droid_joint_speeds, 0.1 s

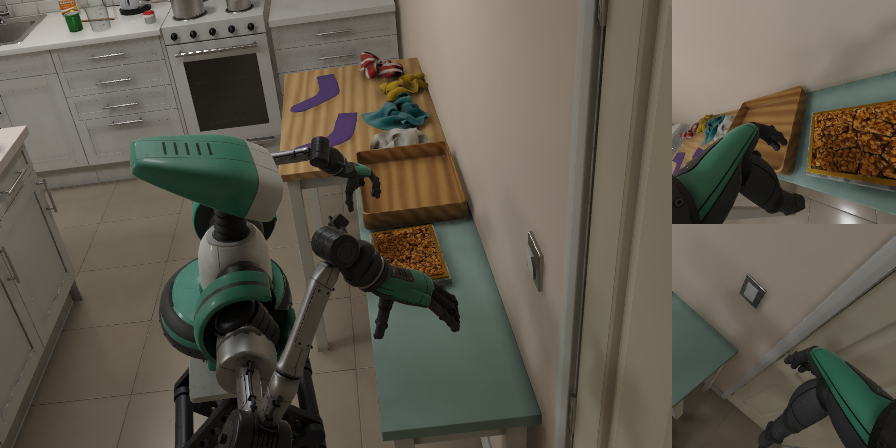R joints 116 95 -53 118 -80 105 -156, 317 -395 421, 3 -1 -100, 100 0 3, 96, tips 15 -12 123, 21 106 124, 4 106 125, -13 107 122, -28 104 102. L joints 120 112 -108 134 57 -76 54, 378 442 156, 2 0 -100, -87 -49 -2, 75, tips 15 -2 125, 24 -92 125, 6 -92 126, -10 -40 66, -21 -39 59. Torso joints 269. Base. Camera 131 -1295 1229, 8 83 -54, 98 -17 -12

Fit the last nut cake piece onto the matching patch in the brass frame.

done
